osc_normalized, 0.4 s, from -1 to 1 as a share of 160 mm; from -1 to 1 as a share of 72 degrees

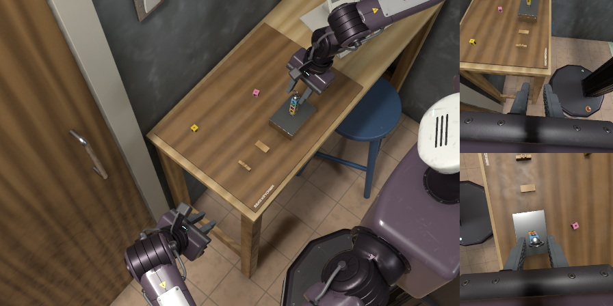R 460 -148 149, 15 25 -96, 99 -6 14, 33. L 413 268 171, 0 -71 -70, -100 1 0, 22. Base. Camera 110 508 1361, 28 -31 -91, -77 -64 -2

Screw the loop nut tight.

[0.001, 0.004, 0.008, -0.125, 0.011, 0.518, 0.40, 0.000, 0.000, 0.000, 0.000, 0.000, 0.000, 0.59, 0.000, 0.000, 0.000]
